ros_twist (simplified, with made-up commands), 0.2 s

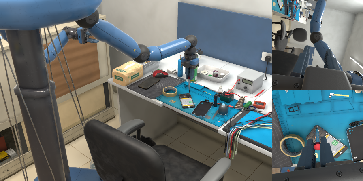R 445 -677 877, 0 -1 -100, -48 -88 0, 16. L 473 -113 1096, -35 -94 -1, -1 0 100, 35. Base. Camera -1325 -737 1774, 85 19 -49, 19 -98 -4

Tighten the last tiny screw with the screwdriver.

right_twist: {linear: {x: 0.002, y: -0.011, z: 0.015}, angular: {x: 0.03, y: 0.01, z: 1.37}}
right_gripper: {position: 0.000}
left_twist: {linear: {x: 0.000, y: 0.000, z: 0.000}, angular: {x: 0.00, y: 0.00, z: 0.00}}
left_gripper: {position: 0.035}
cmd_vel: {linear: {x: 0.000, y: 0.000}, angular: {z: 0.00}}
